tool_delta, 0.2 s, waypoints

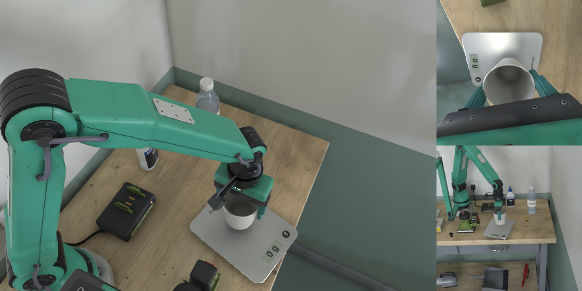R 52 717 378, 0 100 0, -89 0 45, 84. Camera 828, 0 80 60, 100 0 0

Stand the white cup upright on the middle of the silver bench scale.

R507501512500500500496
